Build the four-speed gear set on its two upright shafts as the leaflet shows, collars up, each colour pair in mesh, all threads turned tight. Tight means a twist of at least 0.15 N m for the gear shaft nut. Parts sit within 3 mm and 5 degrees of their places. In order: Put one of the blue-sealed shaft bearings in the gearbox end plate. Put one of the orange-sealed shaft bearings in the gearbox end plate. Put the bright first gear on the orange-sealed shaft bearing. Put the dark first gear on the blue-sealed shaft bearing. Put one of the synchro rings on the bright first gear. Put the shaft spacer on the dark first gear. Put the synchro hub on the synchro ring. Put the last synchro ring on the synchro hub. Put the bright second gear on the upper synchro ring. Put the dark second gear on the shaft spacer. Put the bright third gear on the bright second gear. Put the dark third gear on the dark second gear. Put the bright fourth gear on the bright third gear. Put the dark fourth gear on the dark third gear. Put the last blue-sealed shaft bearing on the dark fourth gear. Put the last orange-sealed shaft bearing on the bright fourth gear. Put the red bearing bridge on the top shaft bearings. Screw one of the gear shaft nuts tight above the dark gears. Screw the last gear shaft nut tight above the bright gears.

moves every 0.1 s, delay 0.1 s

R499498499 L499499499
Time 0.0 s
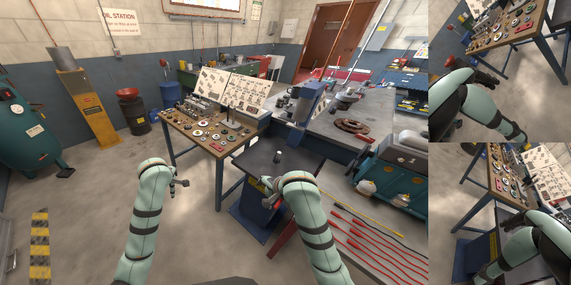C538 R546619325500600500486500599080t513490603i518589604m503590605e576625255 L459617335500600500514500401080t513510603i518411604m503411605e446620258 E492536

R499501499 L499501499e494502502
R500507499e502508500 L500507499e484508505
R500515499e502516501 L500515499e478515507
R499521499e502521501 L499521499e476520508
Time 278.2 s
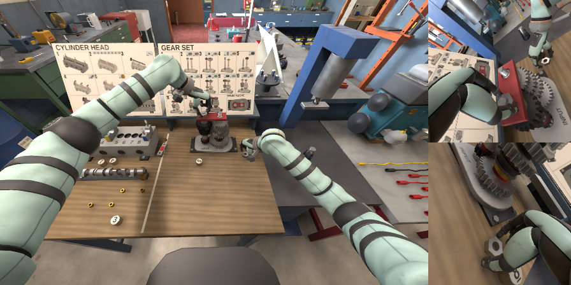C549 R535631349500600500457500590025t513513605i513565605m505536562e592601272 L488585366501600500407501464010t523476604i512445605m505462553e422554302 E499541

L500498496t488470486i507535481
hold
hold
L499498498500500500500t487470486
hold
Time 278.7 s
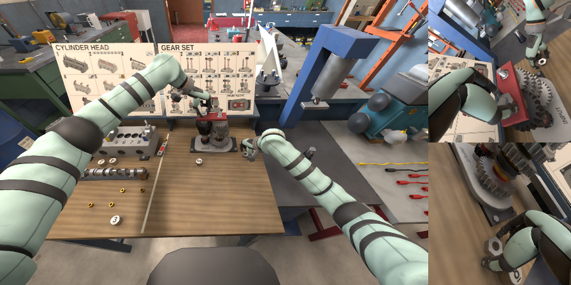C549 R535631349500600500457500590025t513513604i513565605m505536562e592601272 L488585366501600500406501465010t523476604i512445605m505462553e422554302 E499541

Lt486470485i507536480
Ri499500500
L499498499500500500500t485470485
hold
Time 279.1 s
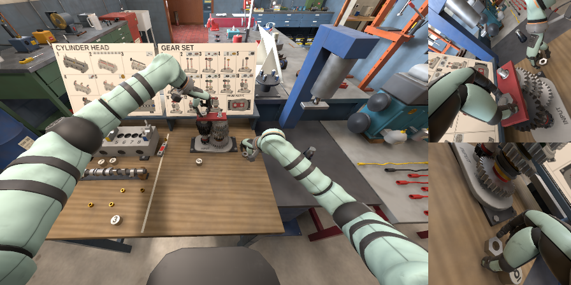C549 R535631350500600500457500590025t513513604i512566605m505536562e591601273 L488585367501600501407501464010t522477604i512445605m505462553e422555303 E499541

hold
Lt484469485i506536479
Ri501500500 Lt492476491i505527488
Lt496493499i502508498
Lt500501500i500499500
L499499498t499501500i500499500
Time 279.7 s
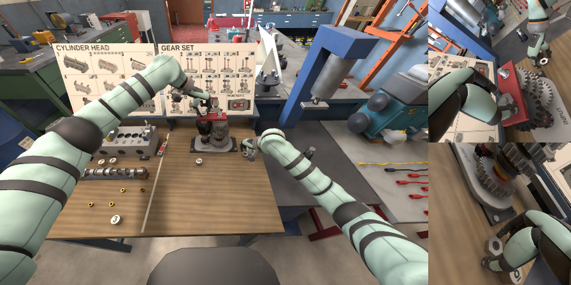C549 R535632350500600500457500590025t513513605i513566605m505536562e591601273 L488585367501600501407501464011t523478604i512444605m505462553e422554303 E499541

Lt498502500i500498500
Lt499502500i500498500
Lt497506500i500495500m500500502
Lt494510500i501490499m500500505
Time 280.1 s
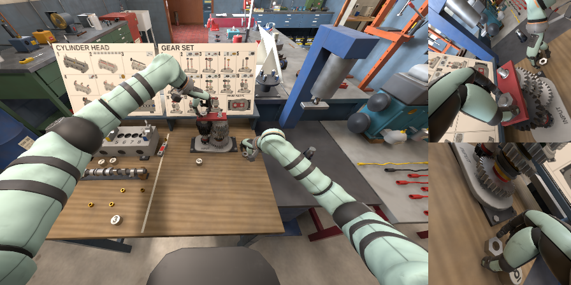C549 R535632350500600500457500590025t513513604i513566605m505536562e591601273 L488585367501600500407501464016t522480604i512440606m505462553e422555303 E499541

Lt493508501i501493500m500502506
Lt494504501m500501506
Lt496501500m500500505
Li500501500
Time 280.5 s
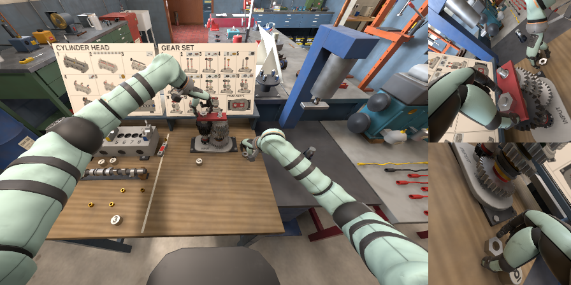C549 R535632350500600500457500590025t513513604i513566605m505536562e591601273 L488585367501600500406501465027t515488605i513433606m505464560e422555303 E499541

hold
Lt499500500
L500498498500499500500
L500498497500494501500
